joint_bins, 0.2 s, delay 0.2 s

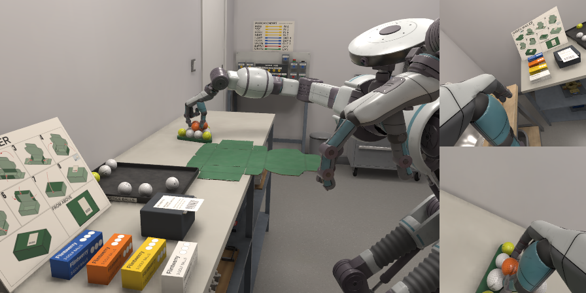R joints 142 93 -98 96 66 -68 42, 654 -760 80, 1 0 -100, 80 -59 1, 25, tips 21 26 153, 22 87 155, 9 55 79. L joints 35 80 46 121 87 -101 24, 517 521 278, 0 0 -100, -100 0 0, 119, tips 21 14 152, 30 -130 154, 6 -130 154. Torso joints 290. Base. Camera 862 1070 494, -17 -95 -28, -98 18 1

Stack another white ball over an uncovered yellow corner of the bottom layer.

129 127 130 128 129 125 128 68 128 128 128 128 128 128 128 128 132 128 128 128 128 128 128 128 255 128 128 128 128 128 128 128 128 128 128 128 128 128
